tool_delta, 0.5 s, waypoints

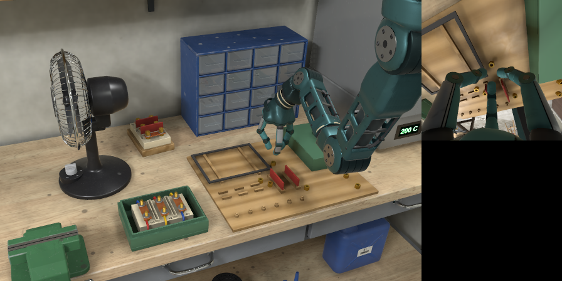R 209 755 1185, 0 100 -1, 87 -1 -49, 23, tips 0 -19 152, 17 10 153, -17 10 152. Base. Camera 833, 1 53 85, 100 -2 0

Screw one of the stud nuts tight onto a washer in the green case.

R502497553501501507499t500500501i500500500m500500500 B500500500
